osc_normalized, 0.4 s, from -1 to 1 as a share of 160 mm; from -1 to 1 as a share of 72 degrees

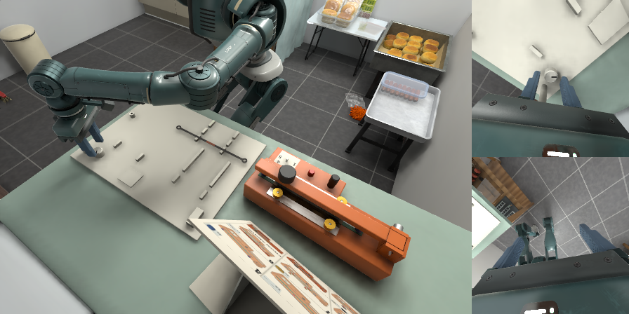R 357 -214 269, 0 0 -100, 0 -100 0, 110. L 588 231 46, 0 0 -100, 59 81 0, 40. Base. Camera 519 800 561, -36 -50 -79, -83 55 2

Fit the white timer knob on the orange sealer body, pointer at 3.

[0.000, 0.000, 0.000, 0.000, 0.000, 0.000, -1.00, 0.008, 0.004, -0.117, 0.000, 0.000, 0.000, 0.26, 0.000, 0.000, 0.000]
